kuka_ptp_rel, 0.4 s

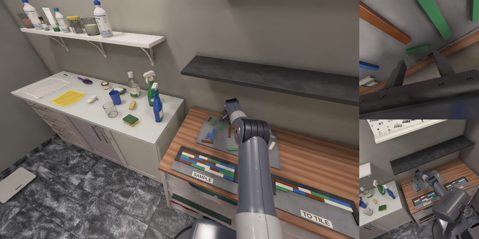R joints -14 75 30 -20 54 45, 800 121 872, 44 -18 -88, 38 93 0, 59. Torso joints 504. Base. Camera 18 187 1535, 67 29 -69, 40 -92 0

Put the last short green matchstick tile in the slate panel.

PTP_REL {A1 0.13, A2 1.78, A3 0.35, A4 0.04, A5 -2.25, A6 0.77}
